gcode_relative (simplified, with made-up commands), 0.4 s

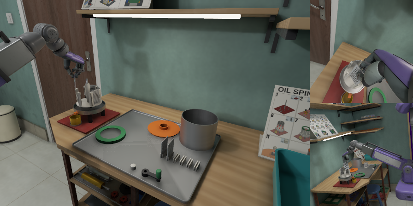R 676 82 246, 2 20 -98, 99 -11 -1, 1, tips 15 39 120, 21 60 122, 5 51 120, -9 31 78, -18 32 70. Base. Camera 193 -738 484, 75 53 -39, 59 -81 3

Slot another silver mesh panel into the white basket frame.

G91 G1 X-0.6 Y0.4 Z-1.5 A-1.9 B-3.9 C8.4 S0.0
